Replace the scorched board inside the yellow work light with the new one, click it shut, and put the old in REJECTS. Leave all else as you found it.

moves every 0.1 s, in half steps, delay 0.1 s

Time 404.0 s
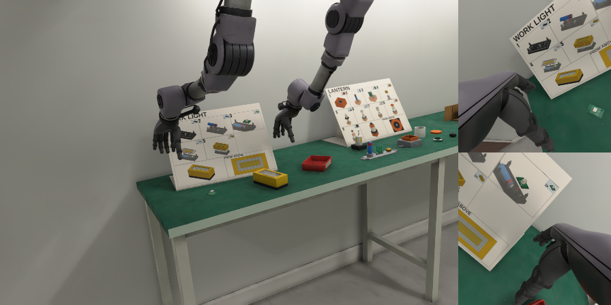C516 R547594618500600500459500591096t515488623i526605624m505606625r484606622l460602603e591488553 L445582553500600500542500409096t515512623i526395624m505394625r484394622l460398603e501505471

hold
Lm500502500
Lm500519499r501511501l500502501
Lm500544485r504542494l505524507
Lm500555462r505563467l511553495
Li500501500m500541456r503551447l512560467
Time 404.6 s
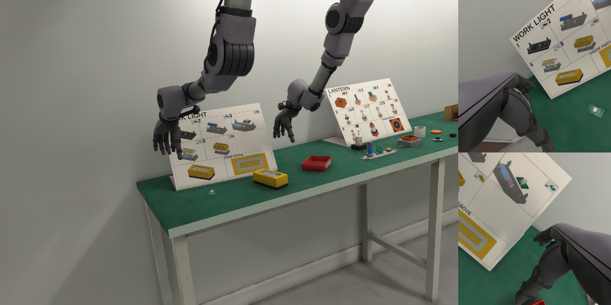C516 R547594618500600500459500591096t515488623i526605624m505606625r484606622l460602603e591488553 L445582553500600500542500409086t515512623i526395624m505428617r487423620l464413609e501505471

Lm500518469r501522457l507538454
Lr500504479l502510466
Li500499500m500501494r500501493l499499485
Lm500500495r500500495l500499494
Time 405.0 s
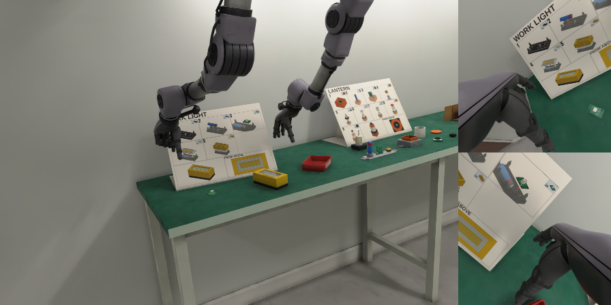C516 R547594618500600500459500591096t515488623i526605624m505606625r484606622l460602603e591488553 L445582553500600500542500409071t515512623i526396625m505457579r489461570l473463565e501505471

Ll500500496
Rr501490501l500498501
Rr504458494l505476507
Rr505437467l511447495
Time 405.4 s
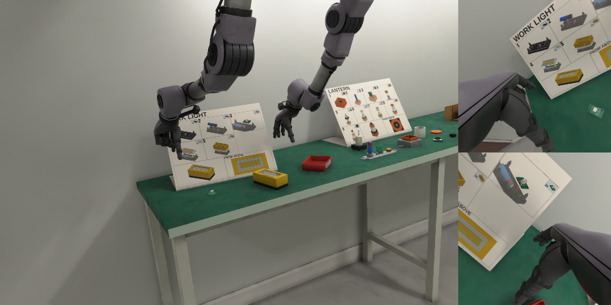C516 R547594618500600500459500591096t515488623i526605624m505606625r485590623l462596606e591488553 L445582553500600500542500409071t515512623i526395625m505457574r489460566l473462560e501505471

Rr503449447l512440467
Rr501478457l507462454
Rr500496479l502490466
Rr500499493l499501485
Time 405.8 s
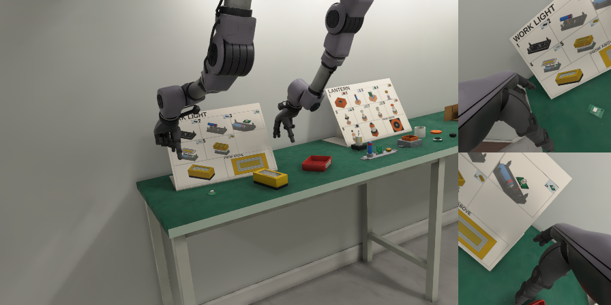C516 R547594618500600500459500591096t515488623i526605624m505606625r489540572l473536570e591488553 L445582553500600500542500409071t515512623i526395625m505457574r489460566l473462560e501505471

Rr500500495l500501494
R501498504t500503501i500497501m500496500l500500496e495506488 Lt500497501i500504501
R507498502t500505501i500495501m500495500e489514470 Lt500493501i499507501
R511500498501500499500m500495500e488522454 L504492504501500499500t500490501
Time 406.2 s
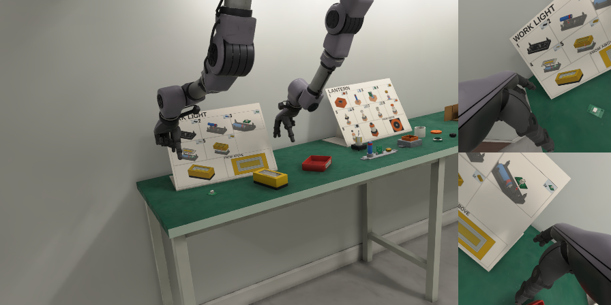C516 R548594619500600500459500591096t515489623i526604625m505604625r489540566l473538560e591489552 L445582553500600500542500409069t515511623i526398625m505457574r489460566l473462560e501505471

R516502491t500504501i500495500m500495500e494528446 L509480513502500496500t500494500i500505500
R522502485499500499500t500505500i500496500m500495500 L517464528502500493500t500495500i500505500
R529502481t500507501m500497500r500500499 L522448539503498492500t500494501i499507501r500500499
R530486486t500521501i499492501m500492500r500500497l500500498 L529436547503498489500t500483501i499517501m500500497r500500497l500500498
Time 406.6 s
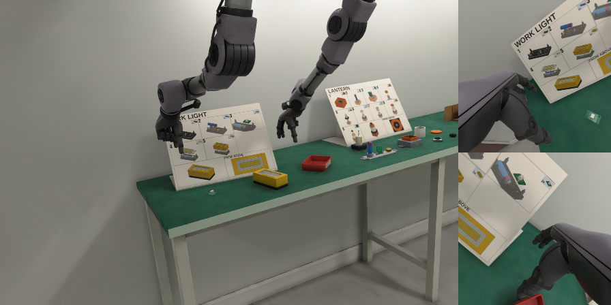C516 R552594617500600500459500591085t515497625i525597626m505597625r489540566l473538560e590496539 L448575558504600502542500409054t515501624i525407626m505457574r489460566l473462560e502506472

R529460490t500500499i500499500m500499500r500501500l500499500 L533432548503498486500t500497500i500502500m500500501r500499500l500501500
R521434494499496501500t500495499r500500501 L533426554505498485500t500505499i501495499m500500501r500500501l500500501
R514418498496486504500t500490499l500500501 L535426555505500485500i501491499l500500501
R507406505491476505500 L537422558506500486500
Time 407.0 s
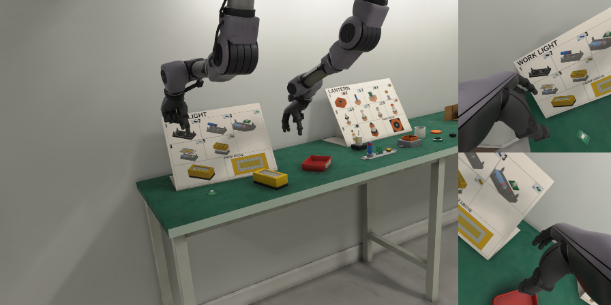C516 R557585615499600499457501590081t515499624i525595626m505596625r489540566l473537559e595501528 L454562567513599505543499410050t515498625i525409626m505457574r489460566l473463560e503505476

R498402513488470508500i500501500 L536422557506498486500
R492400512487466509500 L537420558505498485500
R491400514487464509500 L536422557505498485500
R491400517487466509500 L536422557505500485500
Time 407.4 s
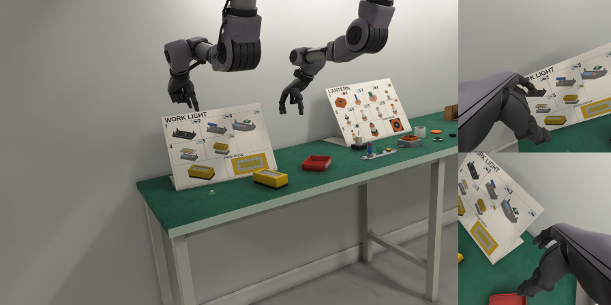C516 R556565616494599491438504579084t515497624i525596626m505596625r489540566l473537560e599503526 L462545579523597509544498410054t515501624i525407626m505457574r489460566l473462560e506504484

R492398518485466511500 L536422557505500485500
R492398518485466511500 L537420558505498485500
R491402517485466511500 L537422555505498485500
R491402517485466511500 L536422557505498485500
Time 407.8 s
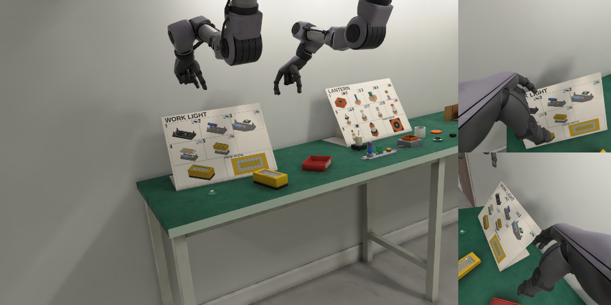C516 R554545618491598480420505560084t515497624i525596626m505596625r489540566l473538560e601501536 L470529591533594513545496411054t515501624i525407626m505457574r489460566l473462560e508500495

R492402518487466509500 L536422557505498485500
R492400518487466509500 L536424557505498485500
R491402517485466511500 L535430552506500486500
R491404517484468509500 L529436547505500487500
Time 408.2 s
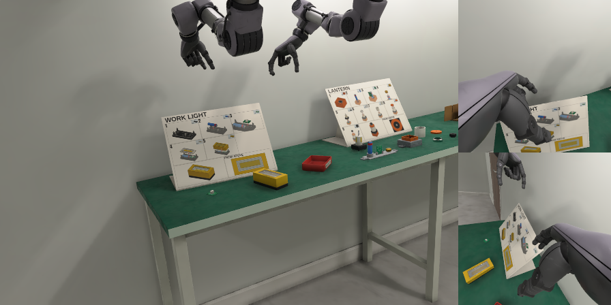C516 R551522620490594468406502535084t515497624i525596626m505596625r489540566l473538560e602491554 L479511604543589517545495411054t515501624i525407626m505457574r489460566l473462560e510493509

R492416515487472507500 L524446538505500490500
R494434511490478507500 L517460528502500493500
R498468507 L509482513502500496500
hold
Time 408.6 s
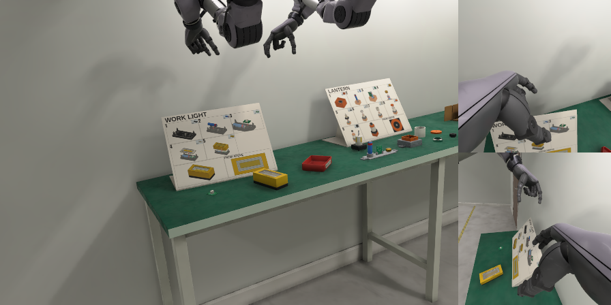C516 R550508622492591460402500520084t515497624i525596626m505596625r489540566l473538560e601483564 L483503610548586519545494411054t515501624i525407626m505457574r489460566l473462560e511489514

hold
L500500500
hold
hold
B498497505
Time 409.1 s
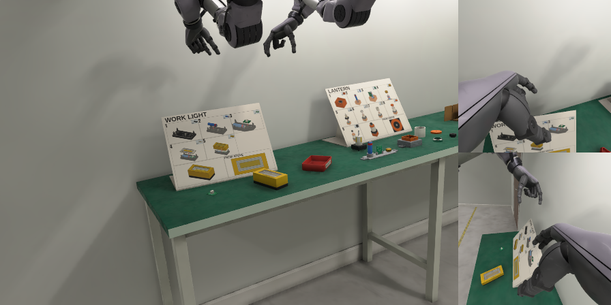C516 R550509622492591460402500520084t515497624i525596626m505596625r489540566l473538560e601483564 L483503610548586519545494411054t515501624i525407626m505457574r489460566l473462560e511489514

B494491514
R501500499 B488484525
B484477536
B480470546
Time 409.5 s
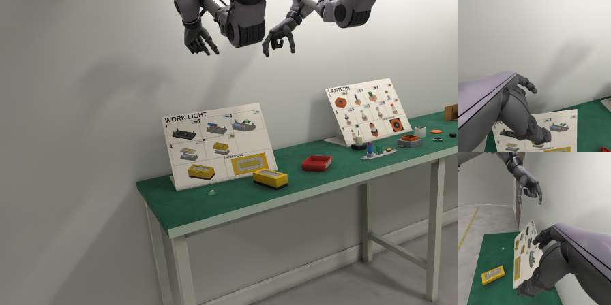C516 R548509621493591460401500517084t515497624i525596626m505596625r489540566l473538560e601483564 L482503606547586521548494413054t515501624i525407626m505457574r489460566l473462560e513489511

B476463556
B472458563
B470454571
B468451575
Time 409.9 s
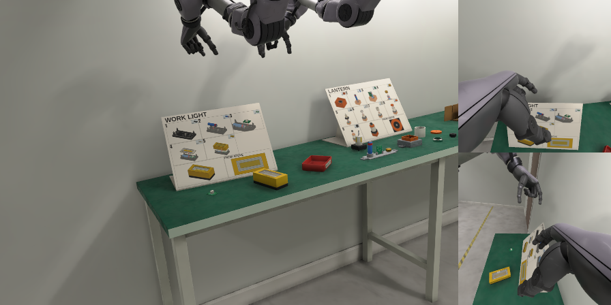C516 R544509613500591459400500501084t515497624i525596626m505596625r489540566l473538560e604483565 L480503588544586528561494421054t515501624i525407626m505457574r489460566l473462560e525489499

B467448580
B466446582
B465445584
B466446582
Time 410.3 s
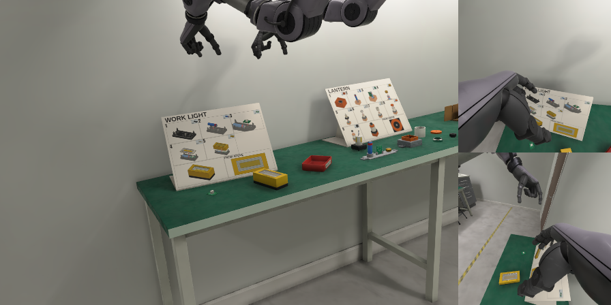C516 R538509598510591460403500476084t515497624i525596626m505596625r489540566l473538560e609483568 L483503557535586538579494439054t515501624i525407626m505457574r489460566l473462560e552489482

B467447581
B468449577
B469452573
B472458564
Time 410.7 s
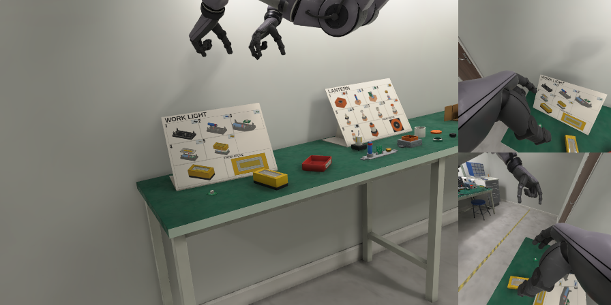C516 R536509584519591464411500454084t515497624i525596626m505596625r489540566l473538560e612483571 L492503532525586545591494459054t515501624i525407626m505457574r489460566l473462560e576489474

B476463557
B480470547
B483476539
B488483527
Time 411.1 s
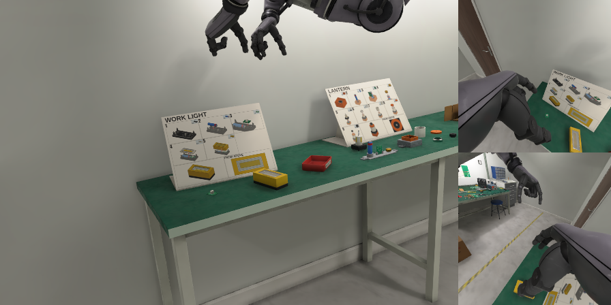C516 R537509574524591467420500441084t515497624i525596626m505596625r489540566l473538560e614483573 L501503516518586549596494474054t515501624i525407626m505457574r489460566l473462560e592489472

B493489517
hold
hold
hold
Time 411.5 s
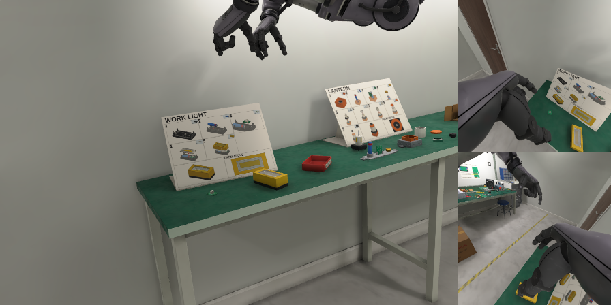C516 R537509572526591468422500437084t515497624i525596626m505596625r489540566l473538560e614483574 L504503512516586549597494478054t515501624i525407626m505457574r489460566l473462560e596489472

hold
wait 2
R500504500 L500504500
R500512500e500512500 L500512500e500512500
R500520500e500522500 L500520500e500522500
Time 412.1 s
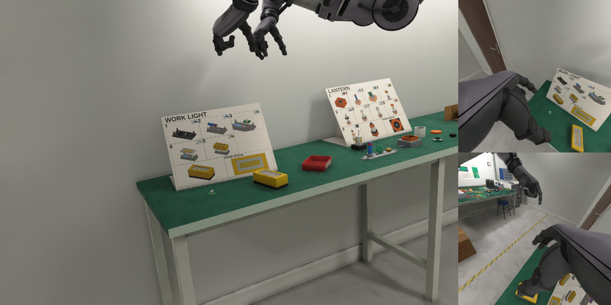C516 R537509572525591468422500438084t515497624i525596626m505596625r489540566l473538560e614483574 L504503512516586549597494478054t515501624i525407626m505457574r489460566l473462560e595489472

R500528500e500530500 L500528500e500530500
R500532500e500534500 L500532500e500534500
R500540500e500540500 L500540500e500540500
R500548500e500544500 L500548500e501546499
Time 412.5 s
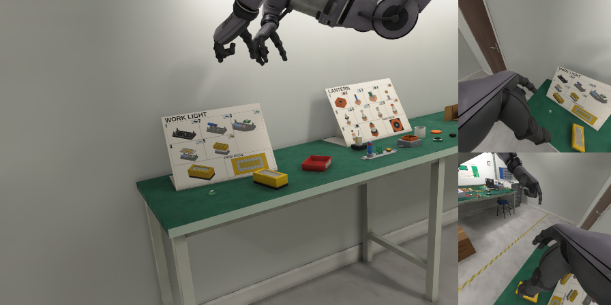C516 R537514572525591468422500437084t515497624i525596626m505596625r489540566l473538560e614488574 L504509512516586549597494478054t515501624i525407626m505457574r489460566l473462560e595494472

R500552500e501546499 L500552500e501546499
R500552500e501546499 L500554500e503546497
R501546499e501544499 L500546500e501544499
R500544500e500544500 L500544500e500544500
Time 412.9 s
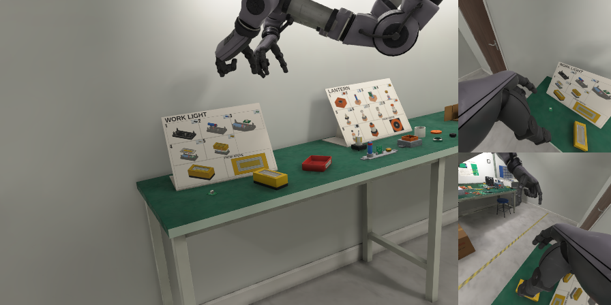C516 R537525572525591468422500437084t515497624i525596626m505596625r489540566l473538560e614498573 L504519512516586549597494478054t515501624i525407626m505457574r489460566l473462560e596504472

R500542500e500544500 L500542500e500544500
R500544500e500544500 L500544500e500544500
R500544500e500544500 L500544500e500544500
R500546500e500544500 L500546500e500544500
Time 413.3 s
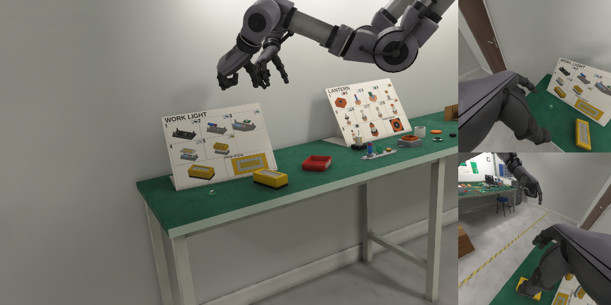C516 R537534572525591468422500437084t515497624i525596626m505596625r489540566l473538560e615507573 L504528512516586549597494478054t515501624i525407626m505457574r489460566l473462560e596513472

R500542500e500542500 L500542500e500544500
R500544500e500542500 L500544500e500544500
R500542500e500542500 L500542500e500542500
R500542500e500542500 L500542500e500542500
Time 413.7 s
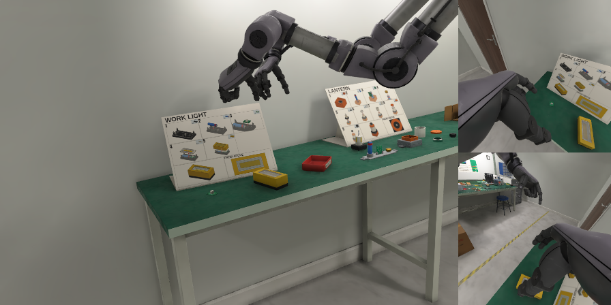C516 R537543572525591468422500437084t515497624i525596626m505596625r489540566l473538560e614516573 L504538512516586549597494478054t515501624i525407626m505457574r489460566l473462560e596522472

R500540500e500542500 L500540500e500542500
R500542500e500542500 L500542500e500544500
R500544500e500544500 L500544500e500544500
R500542500e500544500 L500542500e500544500
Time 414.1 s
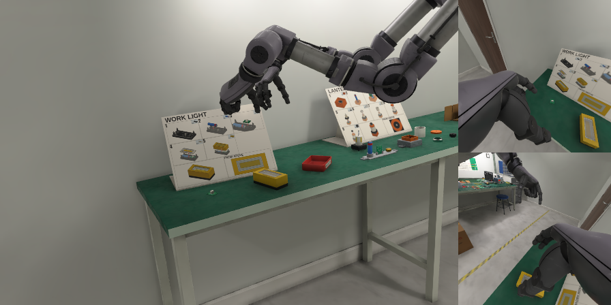C516 R537553572525591468422500437084t515497624i525596626m505596625r489540566l473538560e615527573 L504548512516586549597494478054t515501624i525407626m505457574r489460566l473462560e596533472

R500544500e500544500 L500544500e500544500
R500544500e500544500 L500544500e500544500
R500542500e500542500 L501542499e500544500
R500542500e500544500 L500544500e500544500
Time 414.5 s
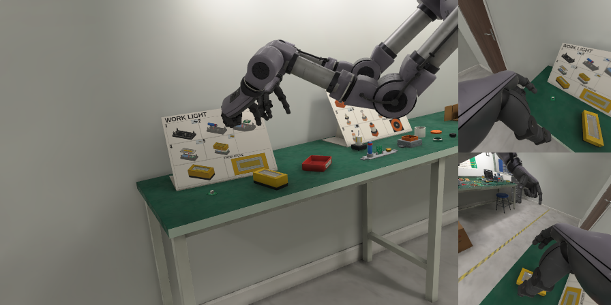C516 R537562572526591468422500437084t515497624i525596626m505596625r489540566l473538560e614536573 L504557512516586549597494478054t515501624i525407626m505457574r489460566l473462560e596542472

R500542500e500544500 L500542500e500544500
R500544500e500544500 L500544500e500544500
R500544500e500542500 L500542500e500542500
R500544500e500542500 L500544500e500542500
